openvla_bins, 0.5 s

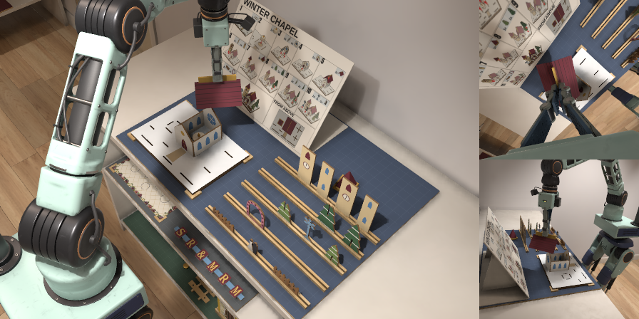R -58 -224 1314, 0 64 77, 10 77 -63, 3. Base. Camera 1914, 0 -64 -77

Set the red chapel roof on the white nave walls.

99 165 126 127 80 71 0 128 128 128
